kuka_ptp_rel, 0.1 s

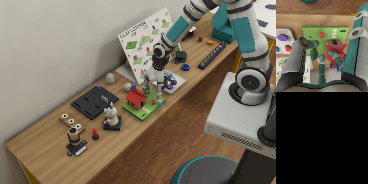R joints 2 20 131 10 22 -34, 477 0 109, 12 6 -99, 91 38 14, 37, tips 0 -27 146, 111 -36 131, 15 21 146, -15 21 146, -110 -35 132. Torso joints 712. Base. Camera 82 937 1083, 33 -64 -70, -89 -46 0

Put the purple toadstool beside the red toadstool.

PTP_REL {A1 0.70, A2 0.51, A3 -4.12, A4 -1.07, A5 4.05, A6 3.46}
GRIP(37.0)
